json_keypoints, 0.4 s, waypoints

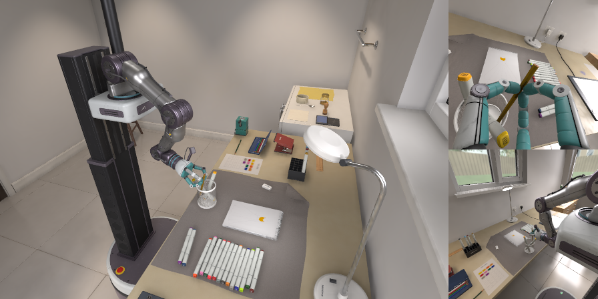R 414 -89 158, 93 -24 -30, -29 -94 -15, 6, tips 0 -12 111, 7 4 111, -8 4 110. Camera 765 -816 795, -29 80 -52, 94 33 -2
{"arm": {"points": [302.7, -60.8, 194.2, 417.5, -77.0, 160.4, 410.0, -101.2, 156.4], "thumb": [0.0, -12.2, 111.0], "index": [6.6, 3.8, 111.0], "middle": [-7.5, 4.3, 110.3]}}

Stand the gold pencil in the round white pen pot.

{"arm": {"points": [296.5, -59.7, 183.8, 410.9, -78.5, 151.3, 405.2, -97.4, 148.1], "thumb": [0.0, -8.1, 109.6], "index": [3.4, 1.9, 108.6], "middle": [-4.9, 3.2, 108.3]}}
